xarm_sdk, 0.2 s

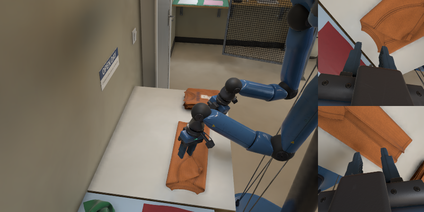R 409 -98 190, 41 -1 -91, 69 -65 31, 38. L 500 165 195, 21 1 -98, -74 -65 -17, 36. Base. Camera 467 1012 1023, 14 -81 -57, -98 -17 0
right.set_servo_cartesian([409.4, -97.6, 189.8, 161.0, -15.1, 51.9])
right.set_gripper_position(343)
left.set_servo_cartesian([499.8, 165.2, 194.7, -170.3, -7.4, -49.8])
left.set_gripper_position(329)
base.move(0.0, 0.0, 0.0)

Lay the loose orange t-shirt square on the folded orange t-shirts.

right.set_servo_cartesian([406.1, -71.9, 175.1, 163.3, -16.3, 47.6])
left.set_servo_cartesian([509.7, 169.7, 178.4, -173.3, -6.7, -44.7])
